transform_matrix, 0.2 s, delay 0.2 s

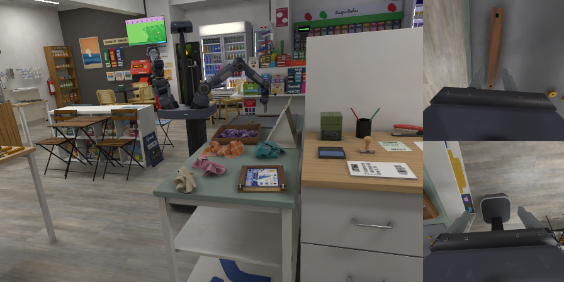R 445 4 306, 0 0 -100, 0 -100 0, 110. L -168 667 57, 0 -1 -100, 100 3 0, 40. Base. Camera 2388 1055 576, -90 -32 -28, -31 95 -8
right matrix: 1.000 0.000 -0.002 0.445 0.000 -1.000 -0.002 0.004 -0.002 0.002 -1.000 0.306; gripper: 0.110
left matrix: -0.028 1.000 -0.002 -0.168 1.000 0.028 -0.005 0.667 -0.005 -0.002 -1.000 0.057; gripper: 0.040
base: 0.000 0.000 0.000

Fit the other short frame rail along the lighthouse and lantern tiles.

right matrix: 1.000 0.000 -0.001 0.445 0.000 -1.000 -0.002 0.005 -0.001 0.002 -1.000 0.306
left matrix: -0.018 1.000 -0.004 -0.168 1.000 0.018 0.004 0.688 0.004 -0.004 -1.000 0.033
